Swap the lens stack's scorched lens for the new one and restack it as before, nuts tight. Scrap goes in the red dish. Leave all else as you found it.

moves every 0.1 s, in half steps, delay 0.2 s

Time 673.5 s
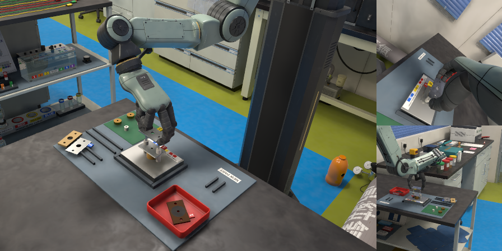C534 R487633441499600499573500432063t519515649i531597650m508597650r487551567e534577505

hold
R500504500
R500510500
R500510500
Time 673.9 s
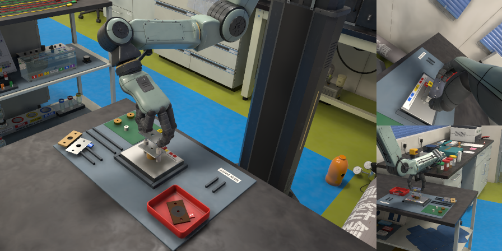C534 R487634441499600499573500432063t519515649i531597650m508597650r487551567e534577505

R500508500
hold
hold
hold
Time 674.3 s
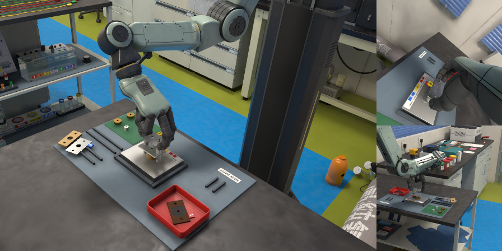C534 R487636441500600500573500432063t519515649i531597650m508597650r487551567e534577505

R500510500
R500522500
R500524500
R500520500
R500510500498500501500
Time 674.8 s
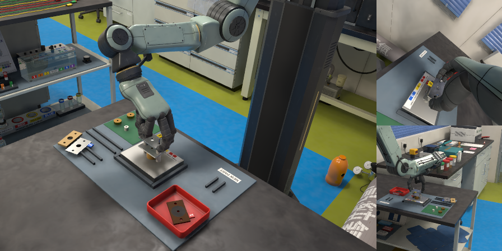C534 R487639441500600500573500432063t519515649i531597650m508597650r487551567e534577504

hold
hold
R500502500t501510499i499495500m500495499
Rt500503500i500498500m500498500
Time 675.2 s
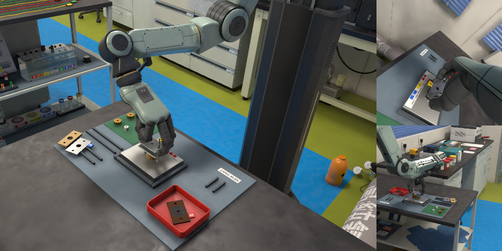C534 R487641441499600499573500432063t519515649i531597650m508597650r487551567e534577505

Rt500499500i500501500m500501500
R500500500
Ri500501500m500501500
R500498500t500499500i500501500m500501500
R500488500t500497500i500503500m500503500
R500476500t500495500i500505500m500505500r500499503
